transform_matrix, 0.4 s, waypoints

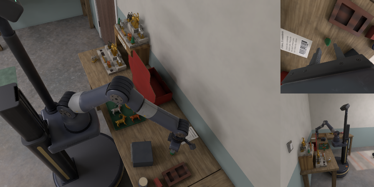R 497 -375 91, 1 0 -100, -75 -66 -1, 43. Base. Camera 122 -691 1147, 27 55 -79, 91 -42 2
matrix: 0.663 -0.748 0.007 0.497 -0.749 -0.663 0.002 -0.375 0.003 -0.007 -1.000 0.091; gripper: 0.043
base: 0.000 0.000 0.000

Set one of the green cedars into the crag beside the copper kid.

matrix: 0.670 -0.743 0.005 0.498 -0.743 -0.670 0.004 -0.376 0.000 -0.007 -1.000 0.026
